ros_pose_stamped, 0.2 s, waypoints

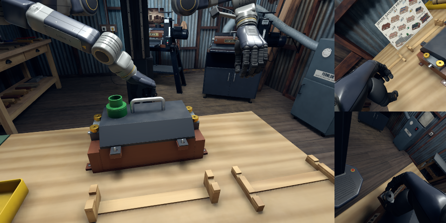R 332 -4 104, 2 -2 -100, -42 90 -2, 22, tips 14 28 124, 25 64 125, 6 65 125, -10 41 58, -21 41 52. L 426 315 235, 1 0 -100, -99 14 -1, 34, tips 15 -23 124, 21 -71 125, 4 -71 125, -12 -72 121, -28 -74 110. Base. Camera 936 -27 397, -86 16 -48, 19 98 0
right_pose: {position: {x: 0.3324, y: -0.0043, z: 0.1037}, orientation: {x: -0.218, y: 0.976, z: -0.012, w: 0.005}}
right_gripper: {position: 0.0221}
right_thumb: {thumb_x: 0.0136, thumb_y: 0.0276, thumb_z: 0.1236}
right_index: {index_x: 0.0247, index_y: 0.0644, index_z: 0.1254}
right_middle: {middle_x: 0.0065, middle_y: 0.0650, middle_z: 0.1252}
right_ring: {ring_x: -0.0095, ring_y: 0.0406, ring_z: 0.0578}
right_little: {little_x: -0.0215, little_y: 0.0406, little_z: 0.0524}
left_pose: {position: {x: 0.4265, y: 0.3151, z: 0.2349}, orientation: {x: -0.654, y: 0.756, z: -0.003, w: 0.001}}
left_gripper: {position: 0.0335}
left_thumb: {thumb_x: 0.0152, thumb_y: -0.0226, thumb_z: 0.1239}
left_index: {index_x: 0.0208, index_y: -0.0710, index_z: 0.1250}
left_middle: {middle_x: 0.0045, middle_y: -0.0712, middle_z: 0.1249}
left_ring: {ring_x: -0.0124, ring_y: -0.0716, ring_z: 0.1214}
left_little: {little_x: -0.0276, little_y: -0.0741, little_z: 0.1097}
base: {forward: 0.0000, left: 0.0000, turn_left: 0.000}

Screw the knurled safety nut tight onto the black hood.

right_pose: {position: {x: 0.3335, y: -0.0051, z: 0.1043}, orientation: {x: -0.093, y: 0.996, z: -0.009, w: 0.007}}
right_gripper: {position: 0.0072}
right_thumb: {thumb_x: 0.0165, thumb_y: 0.0426, thumb_z: 0.1195}
right_index: {index_x: 0.0223, index_y: 0.0549, index_z: 0.1226}
right_middle: {middle_x: 0.0062, middle_y: 0.0566, middle_z: 0.1221}
right_ring: {ring_x: -0.0105, ring_y: 0.0415, ring_z: 0.0570}
right_little: {little_x: -0.0214, little_y: 0.0416, little_z: 0.0506}
left_pose: {position: {x: 0.4267, y: 0.3150, z: 0.2350}, orientation: {x: -0.654, y: 0.756, z: -0.003, w: 0.001}}
left_gripper: {position: 0.0332}
left_thumb: {thumb_x: 0.0152, thumb_y: -0.0220, thumb_z: 0.1239}
left_middle: {middle_x: 0.0045, middle_y: -0.0707, middle_z: 0.1251}
left_ring: {ring_x: -0.0124, ring_y: -0.0715, ring_z: 0.1213}
left_little: {little_x: -0.0276, little_y: -0.0742, little_z: 0.1097}
